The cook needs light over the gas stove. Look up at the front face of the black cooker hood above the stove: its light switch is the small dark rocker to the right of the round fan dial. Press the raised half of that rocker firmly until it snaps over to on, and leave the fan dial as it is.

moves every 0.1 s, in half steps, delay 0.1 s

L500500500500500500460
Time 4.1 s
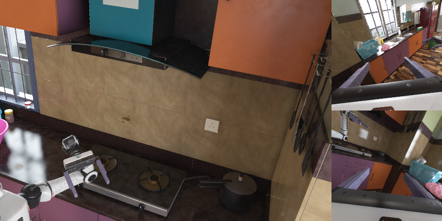C527 R409769338574507567566479428128e319811337 L443718481555529422417511446128e417766565

L505496504500498500460
L513490512499496497460
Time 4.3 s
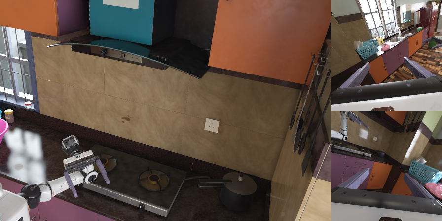C527 R409769338574507567566479428128e319811337 L444718482555529422417511445128e417766565

L525476527497490495500
L540464540498484493460
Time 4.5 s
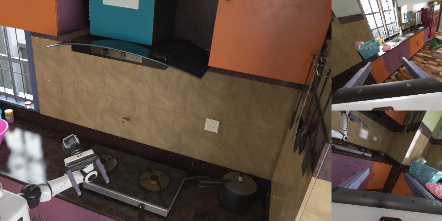C527 R409769338574507567566479428128e319811337 L446715484558527424419512443092e416765565

L547450550499480491460
L550436562497476489460
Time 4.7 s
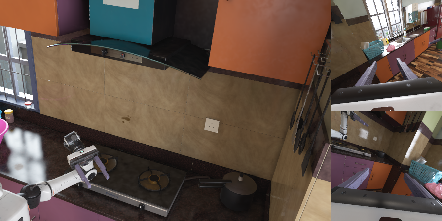C527 R409769338574507567566479428128e319811337 L452710490565525428424514437052e416762566

L547426569496472486460
L543422570496470486467
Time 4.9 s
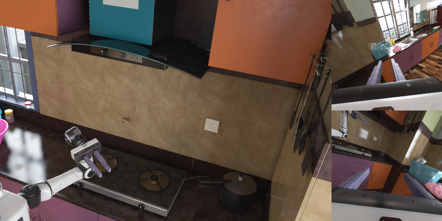C527 R409769338574507567566479428128e319811337 L457702498573521435432517429013e415758566

L537418570496470486500
L530414570494472486500
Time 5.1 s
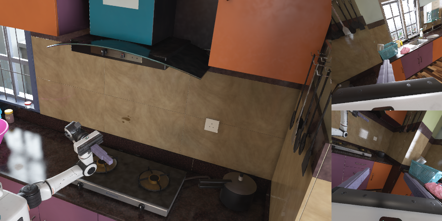C527 R409769338574507567566479428128e319811337 L461693506581516443441519422000e416753565

L524412570494472486500
L518410571496470486500
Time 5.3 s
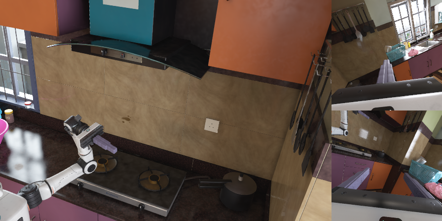C527 R409769338574507567566479428128e319811337 L464683514587511452450520416000e417748563

L511408566496470486500
L506408567495470484500
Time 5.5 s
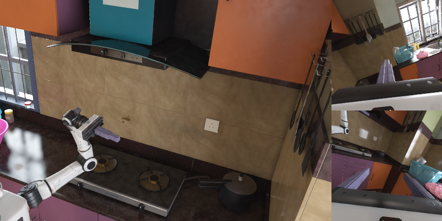C527 R409769338574507567566479428128e319811337 L465672521592506462461522410000e417741560

L502408568495468484500
L497406568496468486500
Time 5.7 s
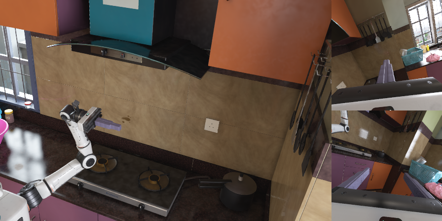C527 R409769338574507567566479428128e319811337 L466662529596500473473522406000e417735558

L492406567497470484500
L490406566495470484500
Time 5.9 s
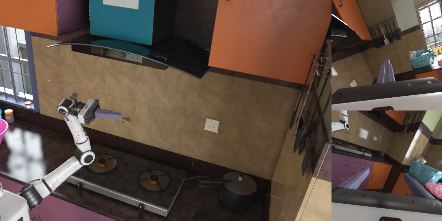C527 R409769338574507567566479428128e319811337 L465652536599495484485522404000e415728556

L487406567495468484500
L484406564495466484500
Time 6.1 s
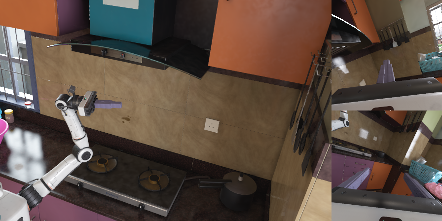C527 R409769338574507567566479428128e319811337 L463641544599489496498520402000e413722553

L484410564495466482500e471454487
L484414564495466482500e470460488
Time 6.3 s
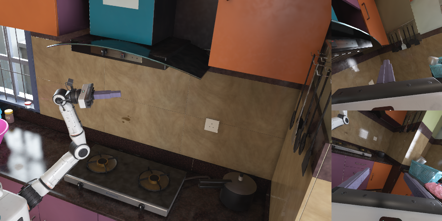C527 R409769338574507567566479428128e319811337 L461631551598483509512518402000e409716551

L484420564495466482500
L484424558495466482500
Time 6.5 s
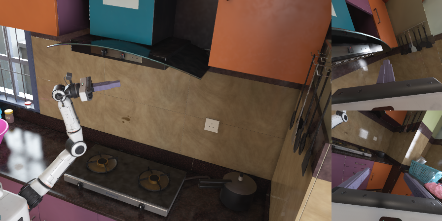C527 R409769338574507567566479428128e319811337 L459622559595477522526515405000e406711549

L489432555495466482500e476472488
L491440554495466482500e478476491
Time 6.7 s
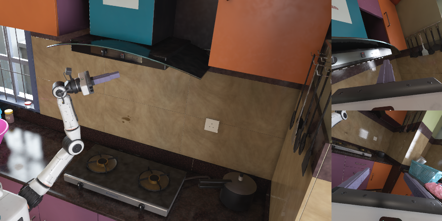C527 R409769338574507567566479428128e319811337 L458616563591474531536513407000e405709548

L495452551495468484500e481482494
L502462540496472486500e479486502
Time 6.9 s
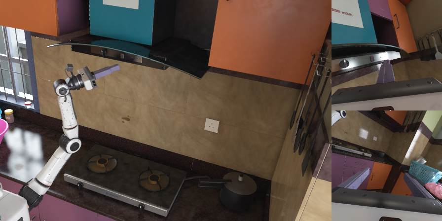C527 R409769338574507567566479428128e319811337 L456609571583468546551507414000e401705546

L504472535498476487500e479490506
L506484529497480489500e484494505
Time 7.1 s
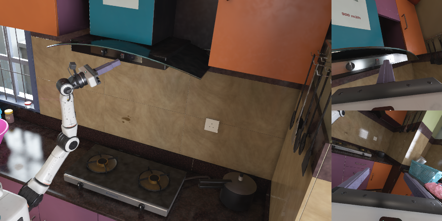C527 R409769338574507567566479428128e319811337 L457606574578466553557505418000e399704546

L506492521499484491500e488496505
L505494512500490494500e493498502
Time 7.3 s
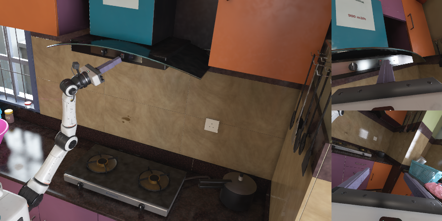C527 R409769338574507567566479428128e319811337 L457604577571463560564501424000e397703547

L504498508e497498501
L501500503500498500500e499498502
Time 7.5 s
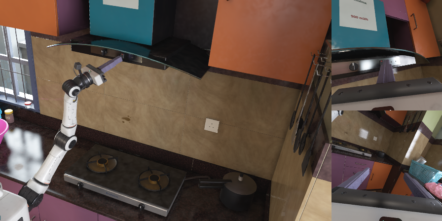C527 R409769338574507567566479428128e319811337 L458604578570462561566500425000e396703547

Le499500502
hold
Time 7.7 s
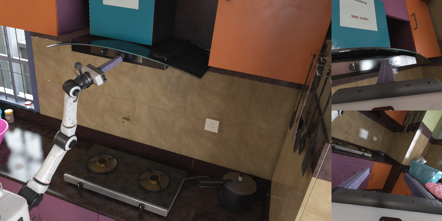C527 R409769338574507567566479428128e319811337 L458604578569462561566500425000e396703547

hold
L501500503
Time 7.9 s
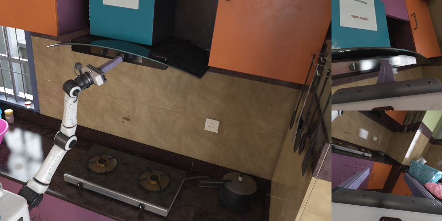C527 R409769338574507567566479428128e319811337 L458604579569462561566500425000e396703547

L503498505
L504500508
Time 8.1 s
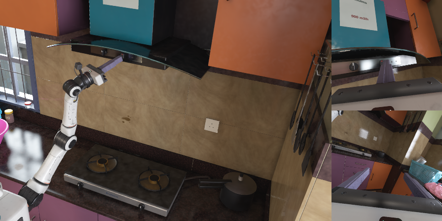C527 R409769338574507567566479428128e319811337 L458604579569462561566500425000e396703547

L503500509
L505500510
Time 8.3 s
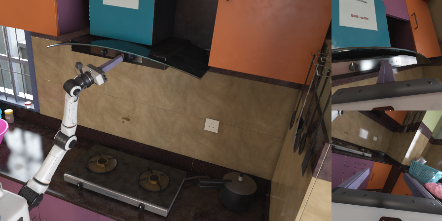C527 R409769338574507567566479428128e319811337 L458604580569462561566500425000e396703547

L505500510
L504500508
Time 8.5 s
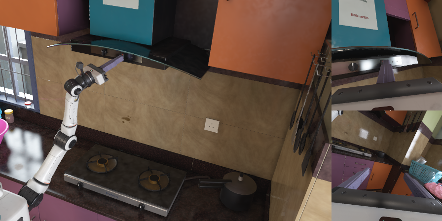C527 R409769338574507567566479428128e319811337 L459604581569462561566500425000e396703547

L503500509
L503500509
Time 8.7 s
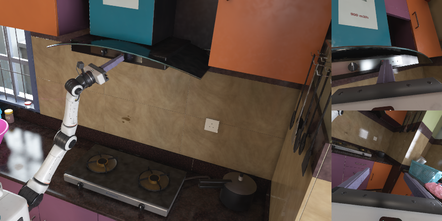C527 R409769338574507567566479428128e319811337 L459604582569462561566500425000e396703547

L503500509
L505500512
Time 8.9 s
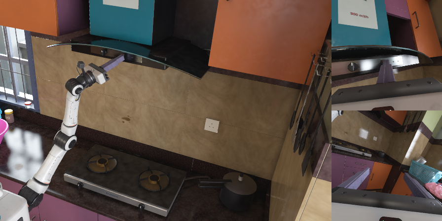C527 R409769338574507567566479428128e319811337 L459604583569462561566500425000e396703547

L505500516
L507500519
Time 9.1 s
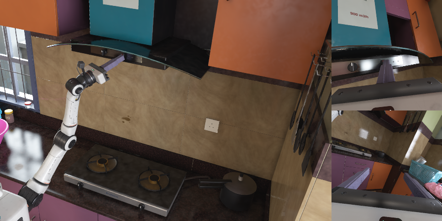C527 R409769338574507567566479428128e319811337 L460604583570462561566500425000e396703547

L507502519
L508502521
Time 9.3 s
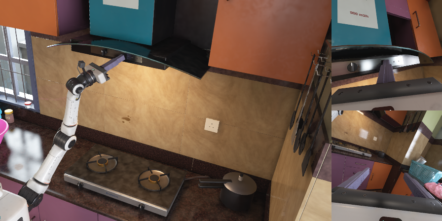C527 R409769338574507567566479428128e319811337 L460604584570462561566500425000e396703547

L509502524
L503502505500500500500
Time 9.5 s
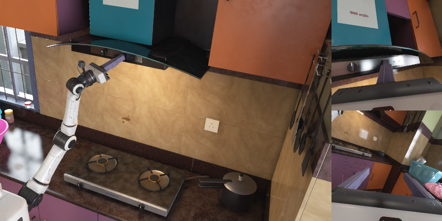C527 R408769338574507567566479428128e319811337 L460604584570462561566500425000e396703547

hold
hold
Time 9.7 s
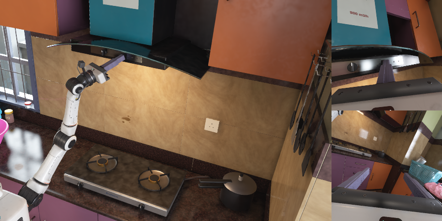C527 R409769338574507567566479428128e319811337 L460604584570462561566500425000e396702547

hold
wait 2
L493506496
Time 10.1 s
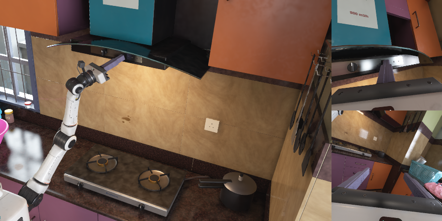C527 R409769338574507567566479428128e319811337 L460604583570462561566500425000e396703547

L483510480
L468518456
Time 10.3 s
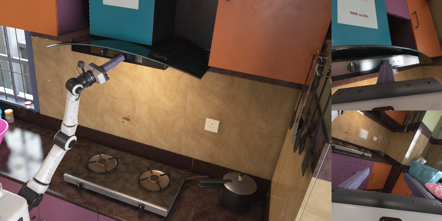C527 R409769338574507567566479428128e319811337 L459605583570462561566500425000e396704549

L456526434501500498540
L453536429500500500540
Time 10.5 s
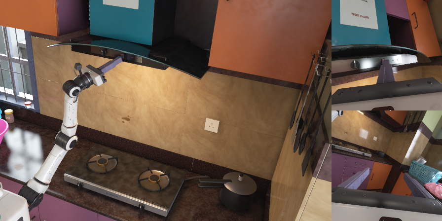C527 R409769338574507567566479428128e319811337 L454607576570462561566500425000e397706552

L454544433499500502540
L453550435497500501540
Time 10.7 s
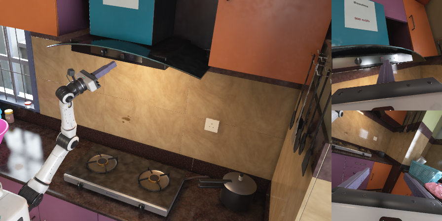C527 R409769338574507567566479428128e319811337 L451610570569461561566500425000e397707553

L455552436498500499540e496510513
L463548444500498500540
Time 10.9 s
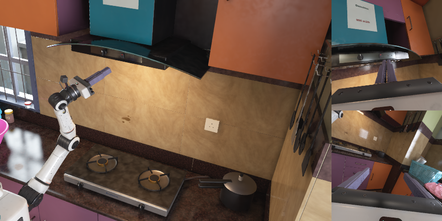C527 R409769338574507567566479428128e319811337 L445616563570462561566500425014e397709555

L470542457499500502540
L480532469499500502540
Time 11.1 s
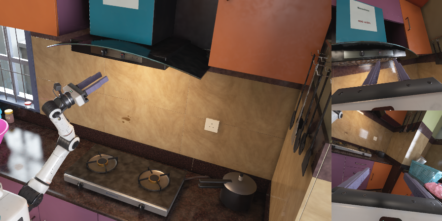C527 R409769338574507567566479428128e319811337 L440623555569461561566500425065e397711557

L487520481499500502540
L494510492499500502533
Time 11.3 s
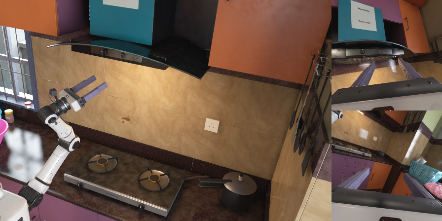C527 R409769338574507567566479428128e319811337 L438626552569461561566500425105e397711557

hold
hold
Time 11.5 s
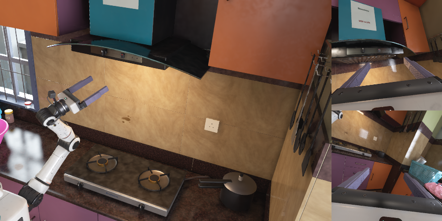C527 R409769338574507567566479428128e319811337 L437627552569462561566500425128e397711557

hold
hold
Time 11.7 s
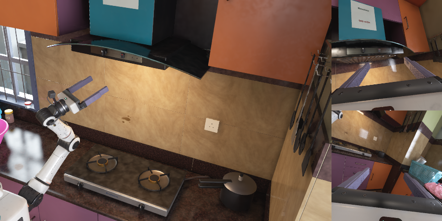C527 R409769338574507567566479428128e319811337 L437627552569462561566500425128e397711557

hold
hold
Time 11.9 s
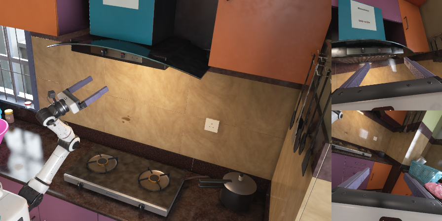C527 R409769338574507567566479428128e319811337 L437627552569462561566500425128e397711557

hold
hold
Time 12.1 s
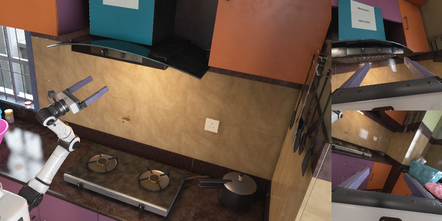C527 R409769338574507567566479428128e319811337 L437627552569462561566500425128e397711557

hold
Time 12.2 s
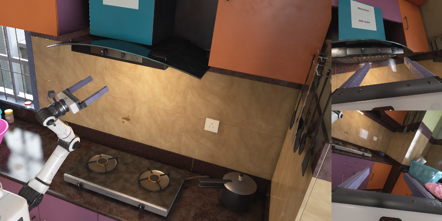C527 R409769338574507567566479428128e319811337 L437627552569462561566500425128e397711557

hold
hold
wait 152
done
